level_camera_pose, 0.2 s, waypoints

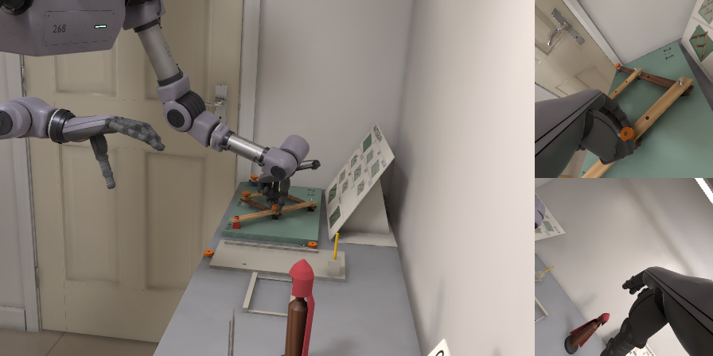R -234 344 1088, 66 71 -26, 75 -64 14, 96, tips 15 -12 123, 26 105 124, 5 106 125, -16 106 122, -40 102 103. L 65 627 1659, 0 100 0, 43 0 -91, 19, tips 15 -30 124, 22 -65 125, 5 -64 125, -11 -40 65, -27 -38 59. Base. Camera 690, 2 31 95, 100 -6 0
R441586522566571474575436514096t500500500i500500500m500500500r500500500l500500500 L516657665500600500543500409019t500500500i500500500m500500500r500500500l500500500 B500500500

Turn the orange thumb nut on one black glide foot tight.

L516657665500600500501500400003t503476491i499512496m500512495r500500497l500500497
